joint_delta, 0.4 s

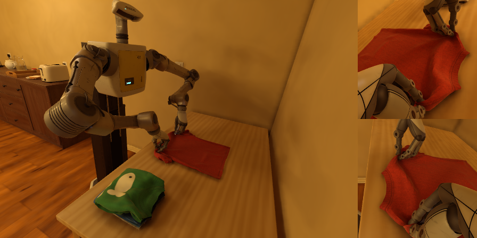R joints 53 57 -102 135 24 -43 61, 356 -92 791, -28 0 -96, 57 80 -16, 0, tips 19 50 132, 25 61 136, 6 58 134, -11 53 132. L joints 42 64 -92 139 23 -51 63, 356 148 792, -29 0 -96, -73 65 22, 0, tips 19 -50 131, 25 -63 136, 5 -59 134, -11 -55 131. Torso joints 742. Base. Camera 777 -768 1313, -37 84 -39, 90 43 8

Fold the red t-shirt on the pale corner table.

R475504505509453481505505t498491503i500500499m501503501r500508500 L468505505508439492507506t498509503i500502499m501498501r500494500 B500500500
